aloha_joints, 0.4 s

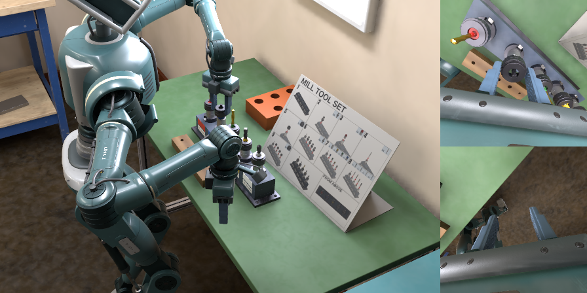R joints 105 108 -95 127 -88 101 37, 262 -450 1031, 0 0 -100, -30 -95 0, 54. L joints 103 25 -106 116 -84 76 131, 363 55 984, 1 1 -100, 67 -74 0, 42. Torso joints 430. Base. Camera 35 -1441 2014, 17 77 -61, 98 -21 0
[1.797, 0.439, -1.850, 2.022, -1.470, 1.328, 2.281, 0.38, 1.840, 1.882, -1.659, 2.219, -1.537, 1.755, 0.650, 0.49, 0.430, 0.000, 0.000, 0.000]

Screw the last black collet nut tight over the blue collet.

[1.790, 0.438, -1.855, 2.018, -1.477, 1.324, 2.280, 0.27, 1.840, 1.882, -1.659, 2.219, -1.537, 1.755, 0.650, 0.49, 0.430, 0.000, 0.000, 0.000]
